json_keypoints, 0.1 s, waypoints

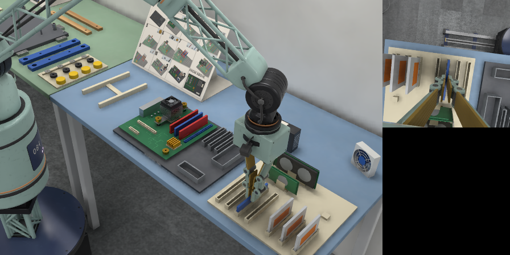R 872 -335 834, 0 0 -100, -71 70 0, 6. Base. Camera 700 -1223 1744, 0 79 -61, 100 1 1
{"arm": {"points": [872.5, -335.1, 953.7, 881.5, -344.4, 833.8, 863.2, -326.2, 833.7]}, "base": [0.0, 0.0, 0.000]}

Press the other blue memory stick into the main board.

{"arm": {"points": [872.3, -335.1, 967.4, 879.6, -342.3, 847.4, 865.2, -328.3, 847.4]}, "base": [0.4, -0.5, 0.000]}
